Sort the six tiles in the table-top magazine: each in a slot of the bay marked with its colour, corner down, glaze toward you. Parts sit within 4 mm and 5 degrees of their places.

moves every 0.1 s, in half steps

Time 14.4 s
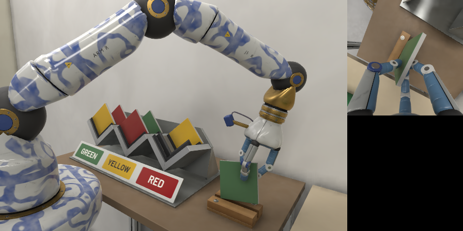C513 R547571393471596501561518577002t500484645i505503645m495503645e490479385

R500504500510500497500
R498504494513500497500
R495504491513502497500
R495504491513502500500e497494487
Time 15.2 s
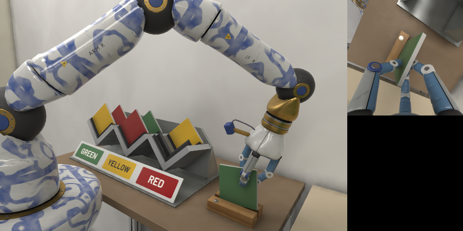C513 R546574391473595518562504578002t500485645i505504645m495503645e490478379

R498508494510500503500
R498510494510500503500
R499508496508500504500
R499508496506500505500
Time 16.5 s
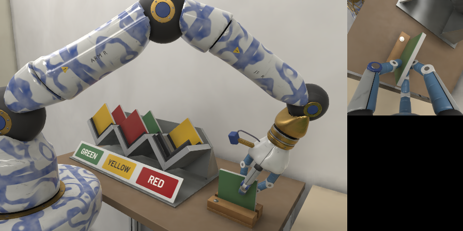C513 R545579389468590528563498578003t500484645i505504645m495504645e494482373

Rt500499500i501500500m499500500
Rt500499500i501500500m499500500
Rt500499499i501501499m499501499
R500496500t500499499i501501499m499501499
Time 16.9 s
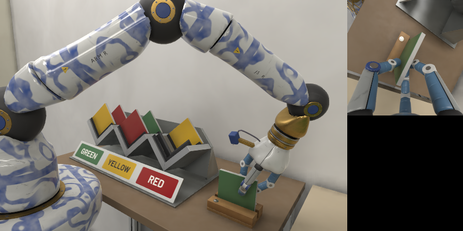C513 R545578389468590528562498578008t500481645i507505646m493505645e494483373

R500478500t500495500i506503500m494503500
R498456501t500488501i514507501m486507501
R492432506i513507501
R484418515t500495501m490505501
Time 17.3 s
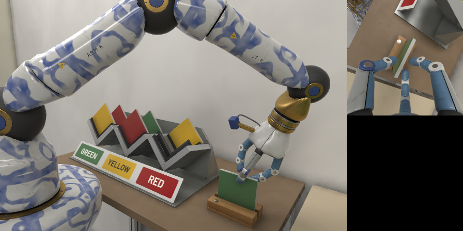C513 R545570390468590528563498578031t500471646i518511646m482511646e491478373

R466420531496500498500t500501501i504502500
R451428548490498497500t500503500i502501500
R440440559489498499500t500504500
R434448566488498497500
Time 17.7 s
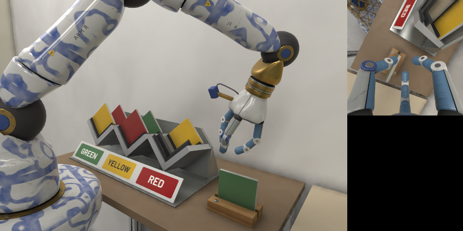C513 R534553401470593522562501578036t500473646i522513646m478513646e479466378

R431456568486498495500
R431460571484498495500
R429466572484498495500
R426468572482498493500
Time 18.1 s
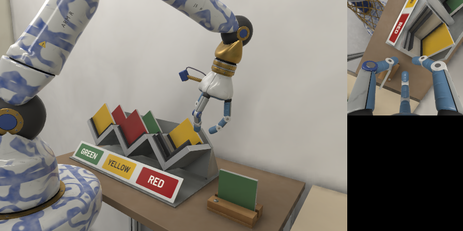C513 R519545416475596510561507579035t500474646i522513646m478513646e464457384

R426472572482498493500
R426476572481498495500
R426478572482498496500
R426480572484498495500
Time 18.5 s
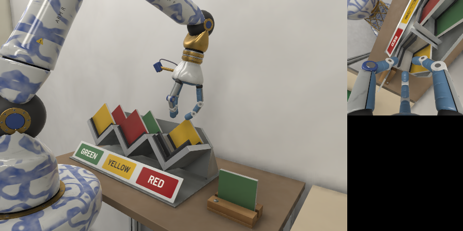C513 R505541429479598498561514578035t500474646i522513646m478513646e453453389

R425482573485498494500
R423486574485498494500
R422490573486498495500
R424494571488498497500
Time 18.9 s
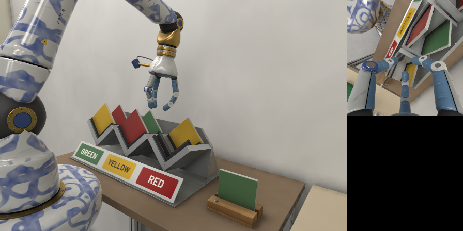C513 R489538444484598487561520577035t500474646i522513646m478513646e447452394

R427500566492498499500
R431508561494500499500
R445522543
R461536525
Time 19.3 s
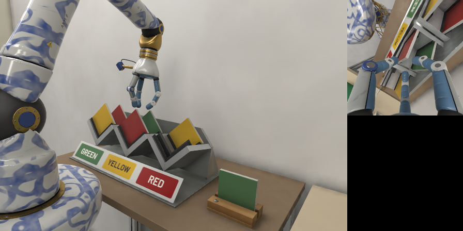C513 R474541457486597482561523576035t500474646i522513646m478513646e445454400

R476552505
R486560495
R493548490
R497534492
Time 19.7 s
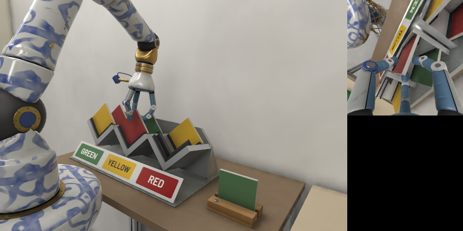C513 R471552456486597482561523576035t500474646i522513646m478513646e445455402

R499518496
hold
hold
hold
R501500502t500502500i498499500m502499500
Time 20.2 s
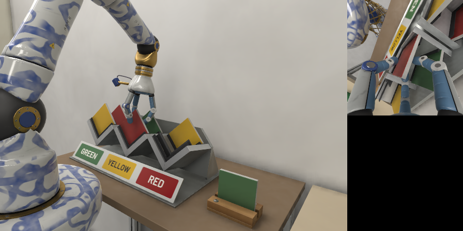C513 R471553456486597482561523576035t500475646i522513646m478513646e445455403

R502500503t500504500i496497500m504498500
Rt500504500m504498500
Rt500504500i496497500m504498500
Rt500504500i496498500m504497500
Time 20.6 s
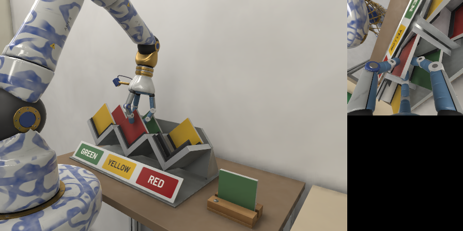C513 R471553456486597482561523576025t500480646i518510647m482511647e446455403

Rt500504500i496498500m504497500
Rt500504500i496498500m504497500
Rt500504500i496498500m504498500
Rt500499500i496498500m505498500
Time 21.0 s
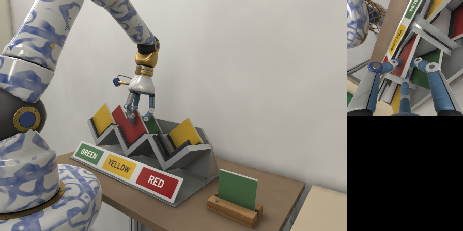C513 R471553456486597482561523576015t500483647i513508647m487507647e446455403

Ri495497500m505498500
Ri495497500m505497500
Ri495497500m505497500
Ri495497499m503498499
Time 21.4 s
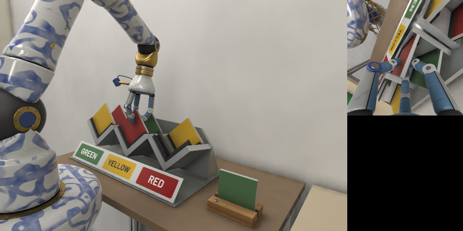C513 R471553456486597482561523576010t500481647i509505647m492505647e446455403

Ri494496499m500500499
Rt500513494i485490489m516490489
Rt500525486i472483474m529483475
Rt500532478i465479460m537479462
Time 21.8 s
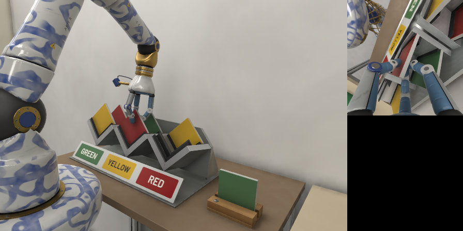C513 R471553456486597482561523576003t500484646i505503646m495503645e446455403

R500496500t500531479i465480462m535480463
R502480503
R505460506
R510438507
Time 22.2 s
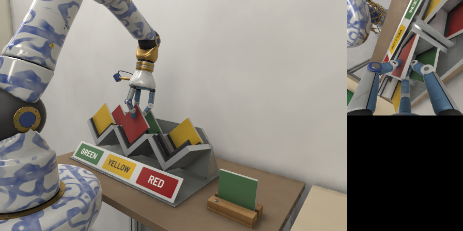C513 R472548457486597483561523576002t500484645i505503645m495504645e445455402

R519420505
R536414495
R553420480
R566440462
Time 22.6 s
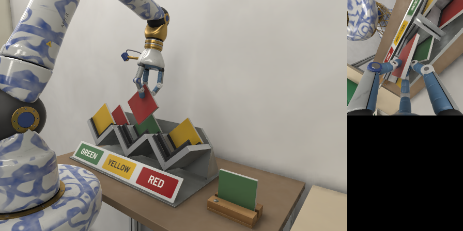C513 R481530455486597483561522576002t500484645i505503645m495504645e445454399

R574462448
R578484440
R577504436
R567528436
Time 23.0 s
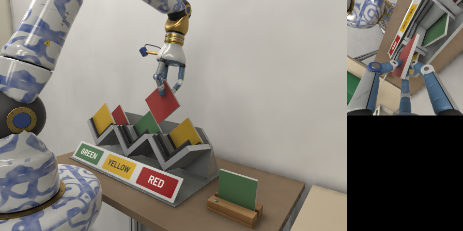C513 R497529442485597483561523576002t500484645i505503645m495504645e450453396

R555548437
R539560450
R520560464
R507548480
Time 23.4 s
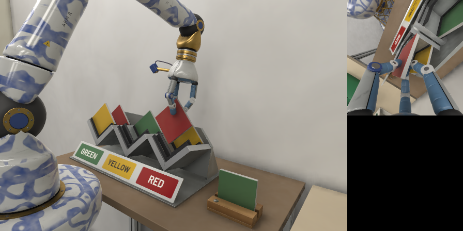C513 R504541432485597482561523576002t500484645i505503645m495504645e453454394

R501534489
R499518496500500500500
hold
hold
hold
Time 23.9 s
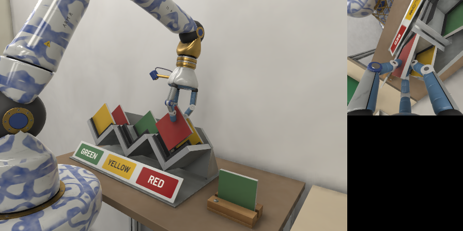C513 R504545431485597482561523576002t500484645i505503645m495504645e454455394

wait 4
R500500500
R500504500502500499500
R499506498
R496508498503500500500
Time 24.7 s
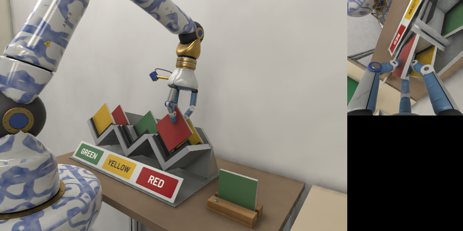C513 R504546431486598483561522576002t500484645i505503645m495504645e454455394

R496508498
R499508498502500499500
R500508497
R499510498
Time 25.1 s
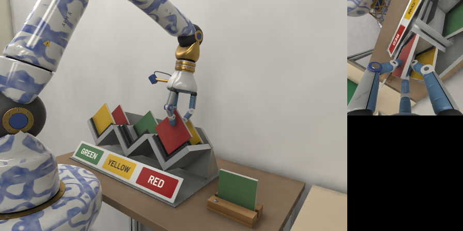C513 R504548431486598484561521577002t500484645i505503645m495504645e454454394

R499510498
R499508498
R499508498
R499508498
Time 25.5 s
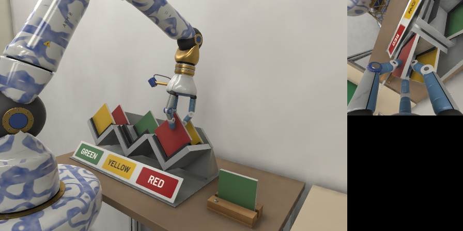C513 R503550430486598484561521577002t500484645i505503645m495504645e454455394

R499508498
R499508498
R499510498
R499510498
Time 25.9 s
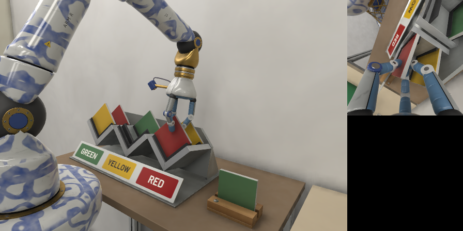C513 R503553430486598484561521577002t500484645i505503645m495504645e455455395

R499506498
hold
hold
R501502502t500523486i472483474m528483475
Rt500508496i489493493m511494493
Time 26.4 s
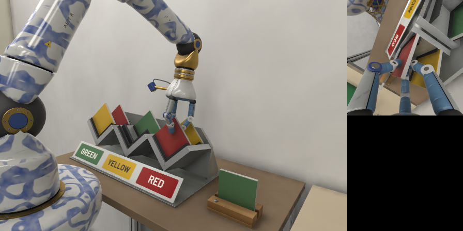C513 R503553430486598484561521577002t500484645i505503646m495503645e455455395

Rt500499500i500501500m500501500
Rt500499500i501501500m499501500
Rt500499500m499501500
R502498499t500499499i501500499m499500499
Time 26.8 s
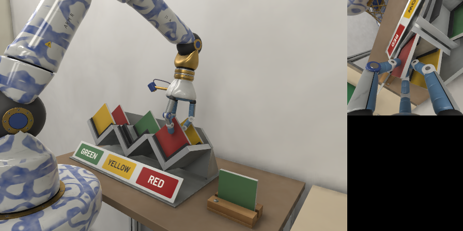C513 R503554430486598484561521577008t500481645i507505646m493505646e455455395

R504482502t500495500i506503500m494503500
R506460508t500487501i514508500m486507501
R508442514t500489501i514508500
R516436521t500495501m491505501
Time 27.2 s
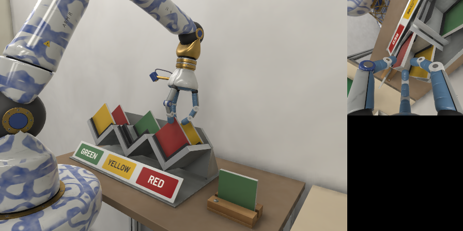C513 R505544432486598484561521577034t500470646i519512646m481511646e454455394

R528448536t500501500
R540468552498500501500t500503500m498501500
R544496557t500504500i501500501
R540522552497498500500
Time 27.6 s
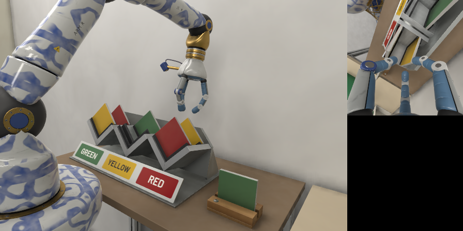C513 R513540443485598483561522576036t500473646i523514646m478513646e460460400

R526542533m499500500
R510554513
R498558497
R493558490
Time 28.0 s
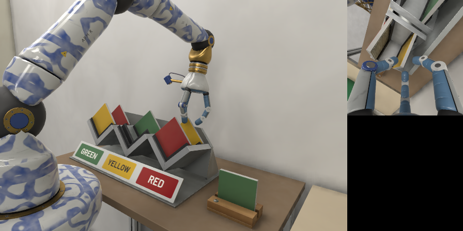C513 R515551445486597482560523577036t500474646i523513647m477513646e465465405

R494548492
R495530494
R498514497
hold
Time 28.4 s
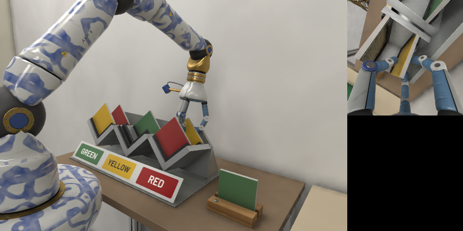C513 R514557444486597483560522577035t500474646i523512647m477513646e465465405

R500502500
hold
Rt500502500i497500500m502499500
Rt500504500i495499500m504498500
Rt500504500i495499500m504498500
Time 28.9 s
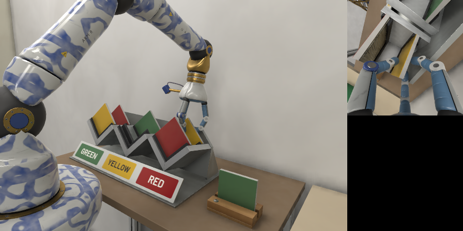C513 R514557444486598483560522577030t500477646i520511647m479511647e465465405

Rt500504500i495498500m504498500
Rt500504500i495497500m504498500
Rt500504500i495497500m504498500
Rt500504500i495497500m504498500
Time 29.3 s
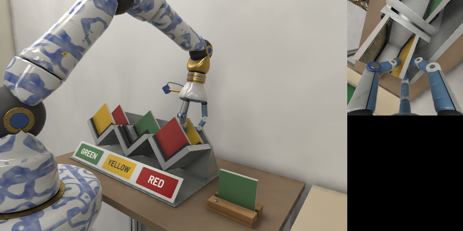C513 R514557444486597483560522577019t500481647i514508647m484509647e465465405

Rt500499500i495497500m505498500
Ri495497500m505498500
Ri495497500m505498500
Ri495497500m505497500
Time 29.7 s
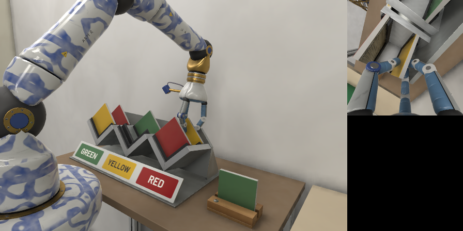C513 R514557444486597483560522577012t500480647i508505647m489506647e465465405

R500500500i495497500m505497500
Rm505497500
Rm505497500
Rt500513495i483490488m516491490
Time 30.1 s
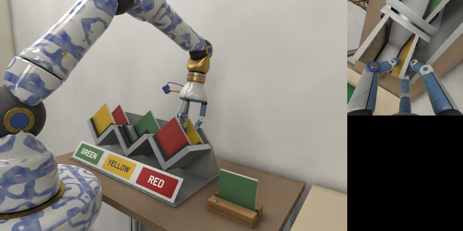C513 R514557444486597483560522577007t500480646i506503648m493504648e465466405

Rt500525487i469482472m529483474
R500496500t500533478i460478456m537479458
R502478503i461478458m536480461
R505456506t500531479
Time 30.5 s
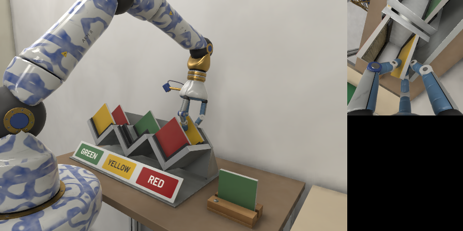C513 R514555444486597483560522577002t500483645i505502647m495502646e465465405

R505430514
R499410518
R481402525
R459408529
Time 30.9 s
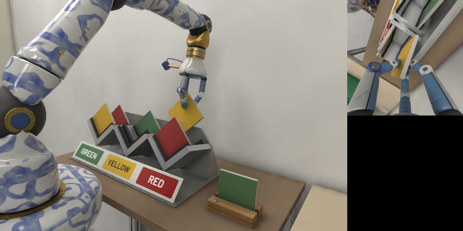C513 R512536449486598483560522577002t500484645i505503647m495503646e462463405

R432428532
R413450534
R400476531
R397500526
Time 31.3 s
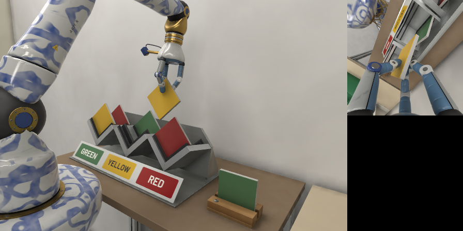C513 R493527456487598483560522577002t500484645i505503647m495503646e453458403

R400524521
R408542515
R428558508
R446564501
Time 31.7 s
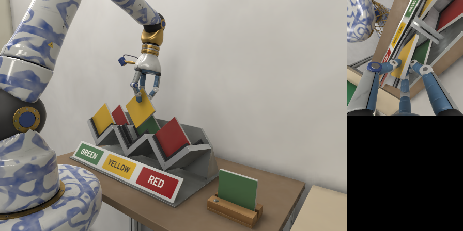C513 R475538459487598483560522577002t500484645i505503647m495503646e445454401

R469554496
R486536495
R495520496
hold
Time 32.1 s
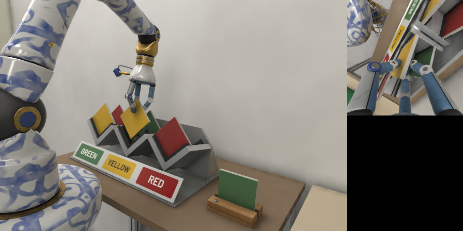C513 R472545458486598483560522577002t500484645i505503647m495503646e444454402

hold
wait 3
R499502498
R500506497503500500500
R500508497
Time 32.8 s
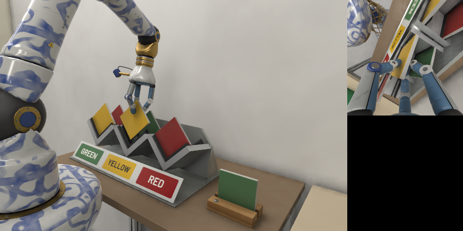C513 R472546458486598483560522577002t500484645i505503647m495503646e444454401

R499508496503500500500
R498510497503500500500
R499510498503500500500
R500508500
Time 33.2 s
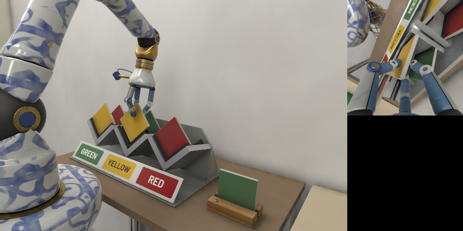C513 R472548457486598486560520577002t500484645i505503647m495503646e444454401

R500508500
R499508498
R499510498
R499510498
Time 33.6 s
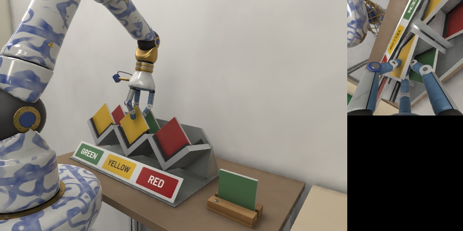C513 R472550457486598486560520577002t500484645i505503647m495503646e445454401

R499508498
R499508498
R499508498
R499508498
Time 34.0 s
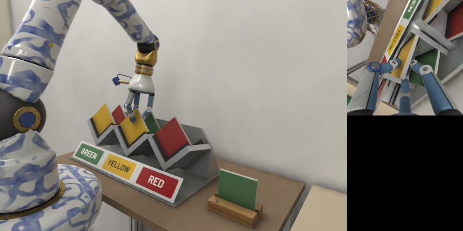C513 R471553457486598486560520577002t500484645i505503647m495503646e445455402

R499508498
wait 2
R500502500t500524486i468482471m529483473
Rt500509496i488493492m511494492
R503502500t500499500i501500500m500501500
Rt500499500i501500500m499500500
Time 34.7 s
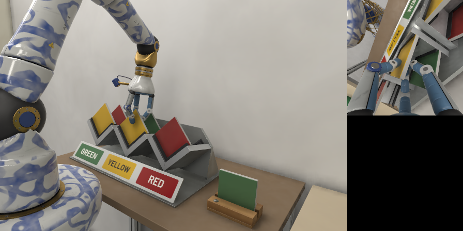C513 R471554457486598486560520577005t500482646i506503647m494504646e445455402

Rt500499500i501500500m499500500
R500500500t500499499i501501499m499501499
R502482503t500495499i505503499m495503499
R503460508t500487500i514508499m486508500
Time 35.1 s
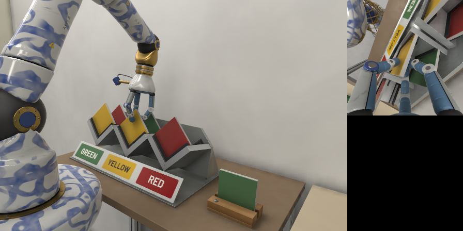C513 R472551457486598486560520577014t500477645i509506646m490506646e445455402

R504444515t500488501i515508500m486508501
R498440527t500494501i511506500
R486448551t500501501
R471460570t500503501m498501500
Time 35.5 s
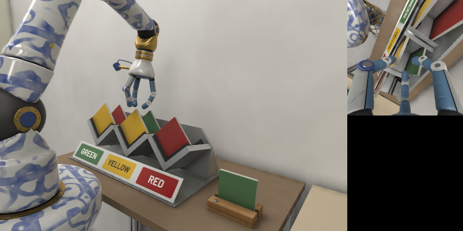C513 R470540465486598486560520577038t500469646i522513646m478513647e444455403

R461476583497500500500t500504500
R454486588497500500500t500504500
R453498589497500500500
R453506587
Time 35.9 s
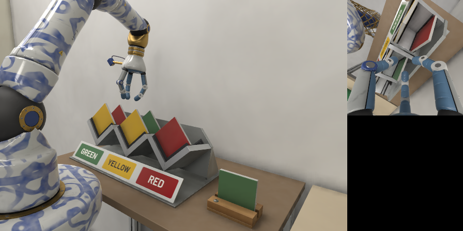C513 R461537484487598483560522577036t500474647i523513646m478513647e445462416

R452516582498500501500
R455528573
R465544547
R474556522
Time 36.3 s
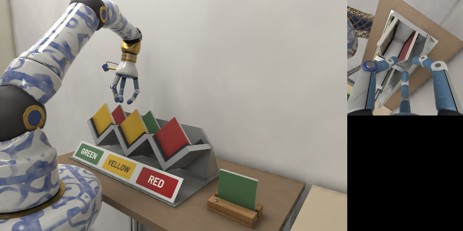C513 R452544497486597482560523576036t500474647i523513646m478513647e443473429

R484560502
R488560494
R494548492
R495532494
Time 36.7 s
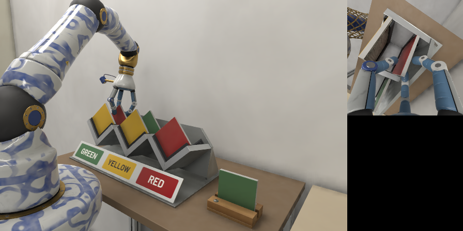C513 R450555496486597482560522577036t500474647i523513646m478513647e443474430

R498516497
hold
hold
R502498499
hold
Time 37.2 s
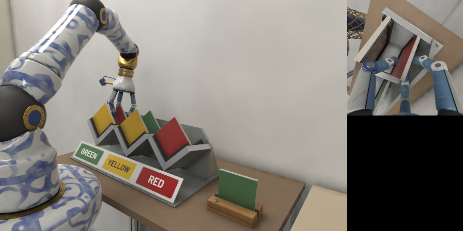C513 R450557495486598483560522577036t500474647i523513646m478513647e443474429

hold
R501500502t500505500i496498500m505497500
R502500503
R502500503t500505500i496498500m505497500
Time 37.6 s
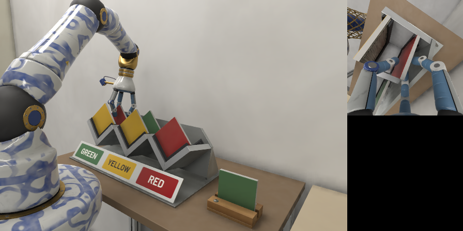C513 R450557496486598483560522577029t500478647i520512646m481511647e443474430

Rt500505500i496498500m505497500
Rt500505500i496498500m505497500
Rt500505500i496498500m505497500
Rt500500499i496498500m505497500
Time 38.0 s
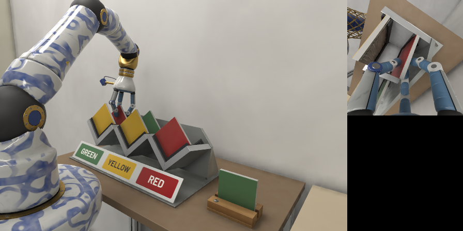C513 R450557496486598483560522577020t500482647i516510647m486508647e443474430

Rt500499499i496498500m505497499
Ri496497500m505497500
Ri496497500m505497500
Ri496497500m505497500
